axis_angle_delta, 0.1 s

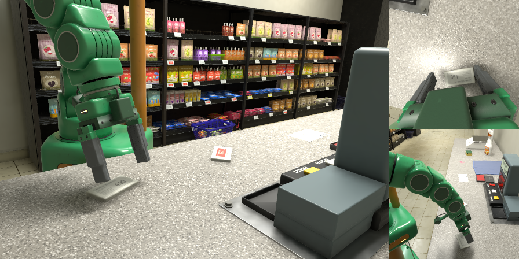R 472 285 51, 13 31 -94, 92 -39 0, 94. Camera 948 465 266, -95 -11 -28, -12 99 4

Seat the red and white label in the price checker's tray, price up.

position: -3.1 2.5 1.0; rotation: 0.00 0.00 1.00 3.1
